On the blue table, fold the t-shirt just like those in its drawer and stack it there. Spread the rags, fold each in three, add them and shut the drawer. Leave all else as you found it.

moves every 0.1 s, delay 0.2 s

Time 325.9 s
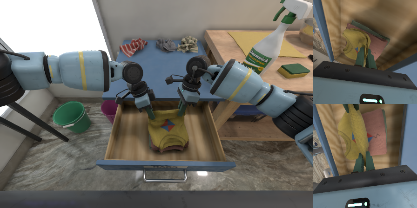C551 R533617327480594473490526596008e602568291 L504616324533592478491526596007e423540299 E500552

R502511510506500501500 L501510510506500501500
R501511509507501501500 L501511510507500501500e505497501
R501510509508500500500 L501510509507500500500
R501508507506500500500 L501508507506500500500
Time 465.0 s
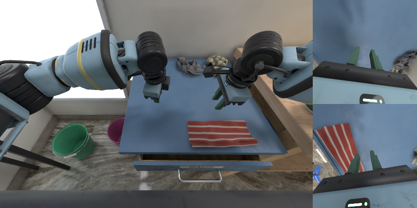C551 R564592322498599514500486599031e630549276 L509592332509597524525474594031e430550301 E500552

B525497470
B527496468
B518497479
hold
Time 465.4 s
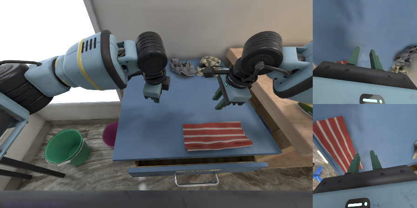C551 R564592322498599513500487599031e630549275 L509592332509597524524475594031e430550300 E500552

hold
hold
hold
hold
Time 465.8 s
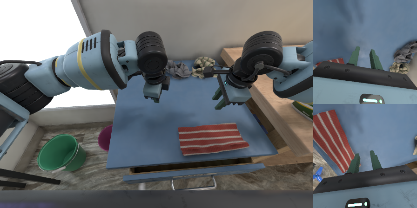C551 R564592323498599514500486599031e630549277 L509592333509597524525474593031e430550302 E500552

hold
hold
hold
hold
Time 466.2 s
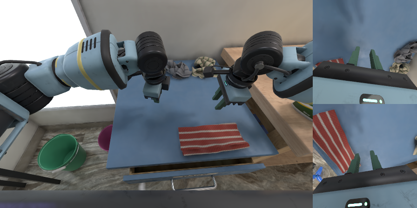C551 R564592322498599514500486599031e630549276 L509592332509597524525474593031e430550301 E500552

L499501507503501499500
L497502514507503498500
L495504520511504496500
L496505525513505495500
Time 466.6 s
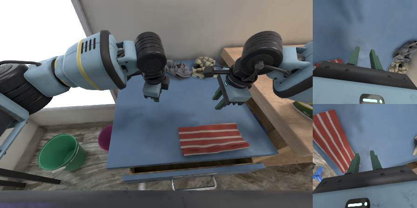C551 R564592322498599514500486599031e630549276 L508592334510596527525471592031e429550301 E500552

L497505527514506495500
L499504526515506495500
L499505524514505495500
L501506523512505496500
